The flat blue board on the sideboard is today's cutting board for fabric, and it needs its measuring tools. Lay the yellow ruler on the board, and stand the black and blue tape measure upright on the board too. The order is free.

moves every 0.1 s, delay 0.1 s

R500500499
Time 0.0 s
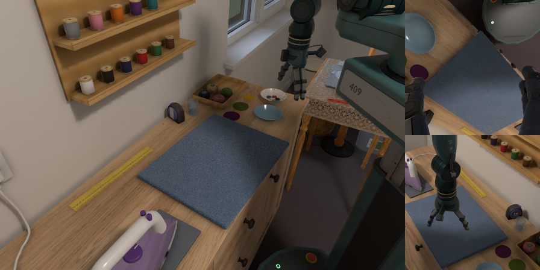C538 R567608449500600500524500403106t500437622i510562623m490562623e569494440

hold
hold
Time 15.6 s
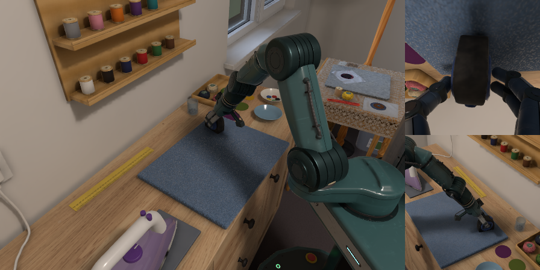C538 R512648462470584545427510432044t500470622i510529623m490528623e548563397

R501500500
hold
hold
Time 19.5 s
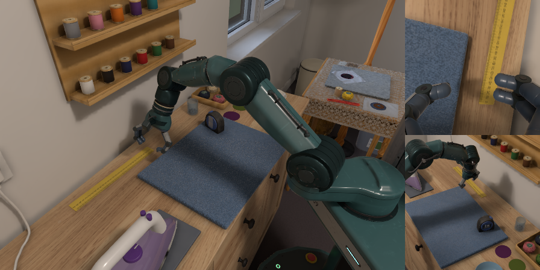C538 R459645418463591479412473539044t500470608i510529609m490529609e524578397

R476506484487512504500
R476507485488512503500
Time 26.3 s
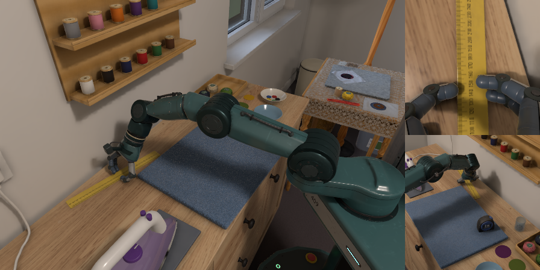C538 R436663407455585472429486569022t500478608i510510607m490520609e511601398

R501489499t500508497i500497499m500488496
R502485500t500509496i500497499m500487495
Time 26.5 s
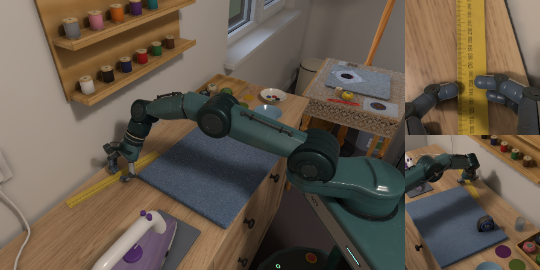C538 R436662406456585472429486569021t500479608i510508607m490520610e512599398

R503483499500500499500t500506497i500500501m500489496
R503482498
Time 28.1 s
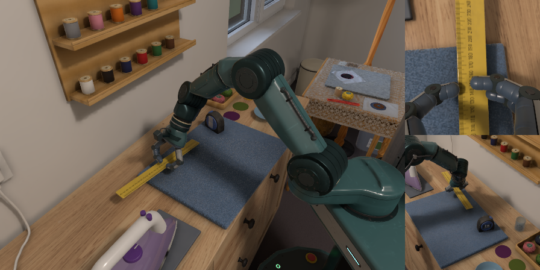C538 R474651408459586470423486562018t500479608i510504605m490521611e532569393

R549500516500497499500t500512494i500498500
R548501518500497499500i500499500m500482491
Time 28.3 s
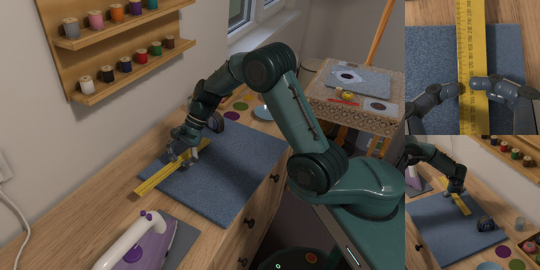C538 R485651410460586469422486560018t500480609i510503605m490521612e537567394

R547501518500497499500t500510495i500501501m500483492
R544502518500497499500t500509495i500502501m500484492
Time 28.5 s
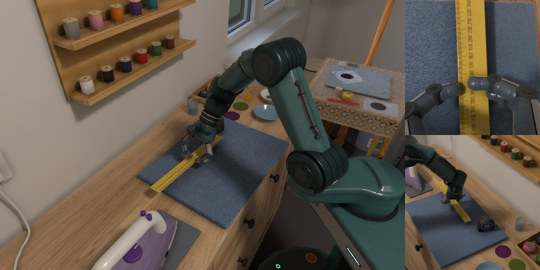C538 R495651414461586468420486559017t500480609i510502605m490521612e542565396

R535507514t500508497i500503502m500485493
R524512510500499499500t500507496
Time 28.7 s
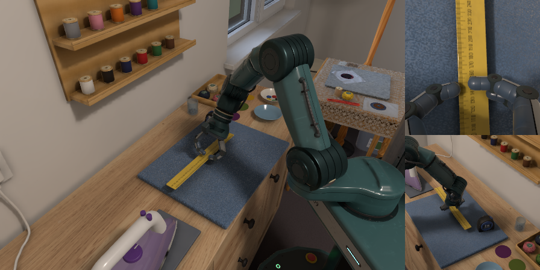C538 R505652418462587468419486557017t500480609i510503605m490521612e547564399

R513514505t500506498i500503502m500486494e502508508
R507512502t500504498i500503501m500488494
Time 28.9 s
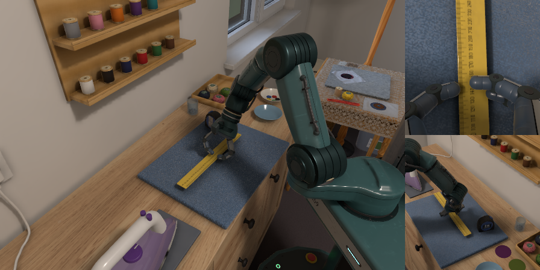C538 R510654421462587467419486557018t500480609i510504607m490521612e548565402

R503507500t500503498i500503501m500489495
hold
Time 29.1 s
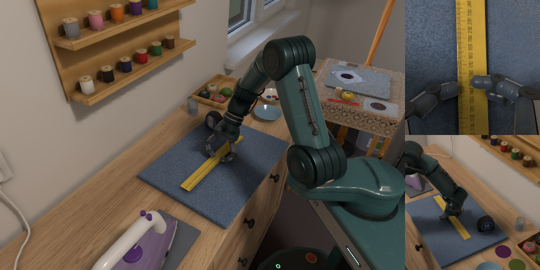C538 R512657421463587467419486556019t500479610i510506607m490520612e548566403

R501500500t500505498
Rt500506497m500490495
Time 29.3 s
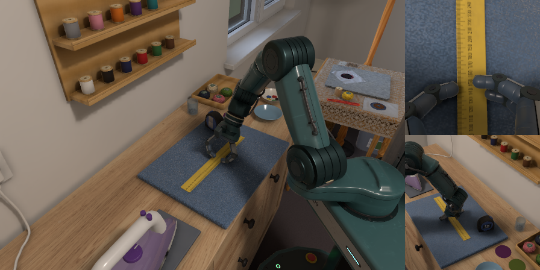C538 R512658421463587467419486556021t500478609i510508608m490519611e548567404

Rt500505498i500499500m500492497
Rt500502499i500499500m500497499
Rt500499500i500501500m500501500
Rt500498500i500503500m500502500
Rt500496500i500504500m500504500
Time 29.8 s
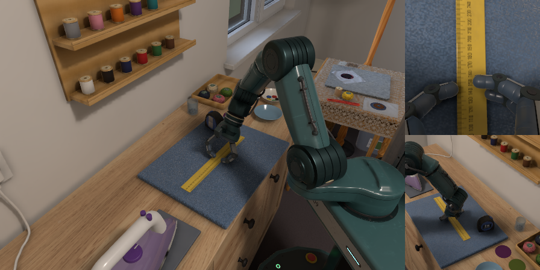C538 R512658421463587467419486556021t500478609i510508608m490520611e548567404

Rt500495500i500505500m500505500
Rt500493499i500515501m500508499
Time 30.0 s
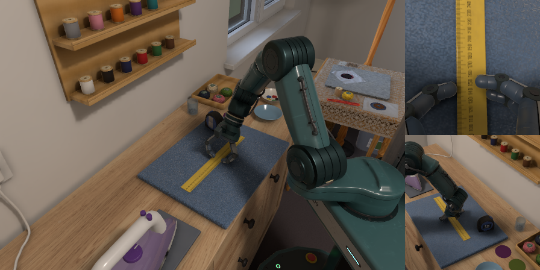C538 R512658421463587467419486556025t500476609i510510608m490522611e548567404

Ri500514501m500504498
Ri500511501
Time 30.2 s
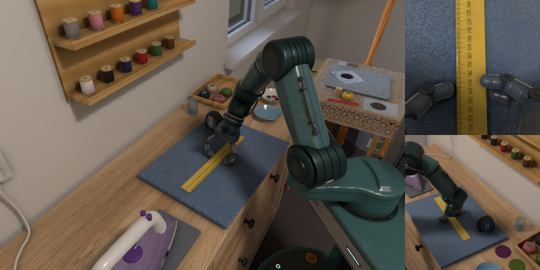C538 R512658421463587467419486556035t500472609i510517609m490526611e548567404

Rt500499500i500506500
Rt500501500m500499500
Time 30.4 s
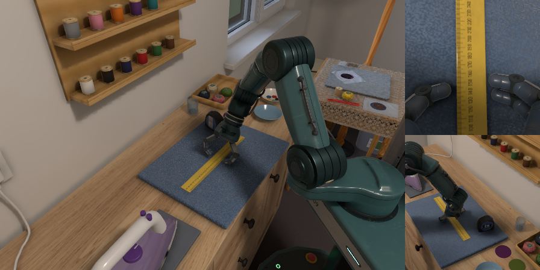C538 R512658421463587467419486556040t500470608i510524609m490526609e548567404

Rt500503500
R501497500t500499500i500504500m500503500
R502488500i500504500m500504500
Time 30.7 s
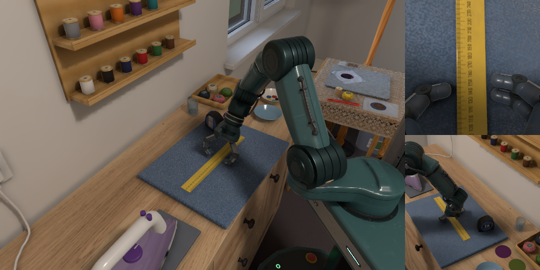C538 R512658421463587467419486556040t500471608i510526609m490526609e548567404

R504478500
R509468497
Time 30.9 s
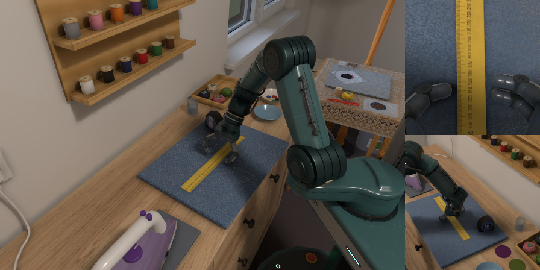C538 R512655421463587467419486556044t500470608i510528609m490528609e550564401

R516462495
R520460493
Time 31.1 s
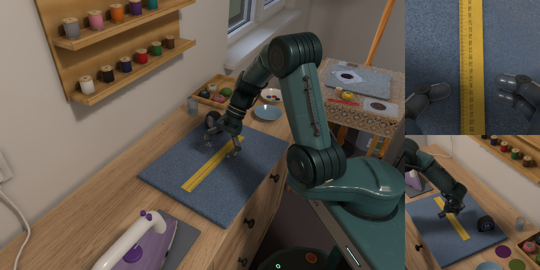C538 R515647421463587468419486556045t500469608i510529609m490529609e553560396

R520462493
R516470494
